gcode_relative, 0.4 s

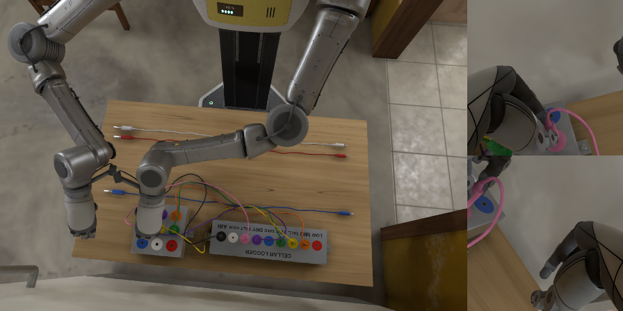R 694 -397 101, 16 -25 -95, 96 27 9, 9, tips 16 33 134, 17 68 135, 7 47 80, -11 43 71. L 681 -251 105, 6 -32 -95, -98 -18 0, 0, tips 17 -39 134, 17 -63 135, 7 -47 77, -11 -43 69. Base. Camera 748 27 1045, -31 -4 -95, -10 99 -1

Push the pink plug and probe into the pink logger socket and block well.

T1 G91 G1 X-0.4 Y0.1 Z0.4 A0.0 B0.0 C0.0 S8.9
T2 G91 G1 X-1.5 Y1.5 Z-12.5 A0.0 B0.0 C0.0 S0.0
T2 M100 (thumb) 0.6 -2.7 -2.3
T2 M100 (index) 0.9 2.8 -2.4
T2 M100 (middle) 0.1 -0.3 -4.7
T2 M100 (ring) 0.0 -0.6 -4.5
